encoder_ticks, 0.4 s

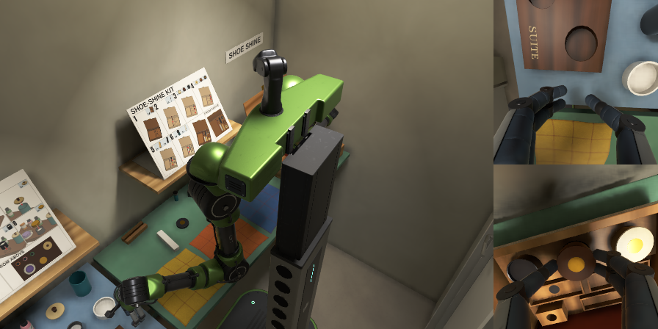R joints 85 35 56 -144 77 -74, 197 -835 896, -3 -3 -100, -97 26 3, 49, tips 0 -34 145, 12 33 146, -12 32 146. L joints 64 -13 126 36 -95 118, 276 475 942, 0 5 -100, 99 -12 -1, 27, tips 0 23 145, 12 -21 146, -12 -22 147. Torso joints 693. Base. Camera -427 843 2240, 41 -64 -66, -84 -54 0
3011,2451,2684,413,2927,1201,49,0,-34,145,12,33,146,-12,32,146,2775,1904,3487,2463,966,3387,27,0,23,145,12,-21,146,-12,-22,147,693,0,0,2048

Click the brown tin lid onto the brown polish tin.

3012,2452,2662,416,2910,1188,35,0,-14,140,12,15,142,-12,16,142,2775,1904,3486,2463,966,3387,27,0,22,145,12,-21,146,-12,-21,147,693,0,0,2048
